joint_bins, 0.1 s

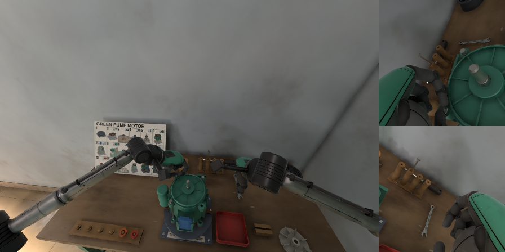R joints 43 50 -59 133 27 -93 71, 398 -124 263, 0 -1 -100, 100 -9 0, 12, tips 17 28 106, 17 66 108, 6 43 74, -10 40 66, -21 39 60. L joints 29 45 -41 116 50 -65 4, 437 100 216, 1 -1 -100, -71 71 -1, 0, tips 14 -38 106, 25 -55 109, 6 -44 70, -9 -41 62, -22 -41 56. Torso joints 376. Base. Camera 97 10 693, 82 9 -57, 11 -99 0

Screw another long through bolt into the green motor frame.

128 128 128 128 128 128 128 33 128 128 128 128 128 128 128 128 128 128 128 128 128 128 128 128 128 128 128 128 128 128 0 122 138 131 132 120 132 128 128 128 128 128 128 128 128 128 128 128 128 128
